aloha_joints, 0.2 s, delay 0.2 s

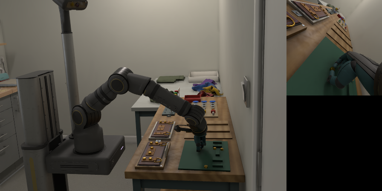R joints 26 45 20 79 27 58 -102, 549 3 5, 0 0 -100, 25 97 0, 3, tips 15 27 90, 15 49 92, 5 37 57. Torso joints 526. Base. Camera 585 -1309 546, -19 96 -22, 98 19 -6
[0.448, 0.791, 0.346, 1.379, 0.477, 1.015, -1.779, 0.04, 0.015, 0.027, 0.090, 0.015, 0.049, 0.092, 0.005, 0.037, 0.057, 0.526, 0.000, 0.000, 0.000]

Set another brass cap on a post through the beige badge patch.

[0.440, 0.635, 0.376, 1.497, 0.500, 1.018, -1.720, 0.00, 0.015, 0.030, 0.090, 0.015, 0.046, 0.091, 0.005, 0.037, 0.057, 0.526, 0.000, 0.000, 0.000]
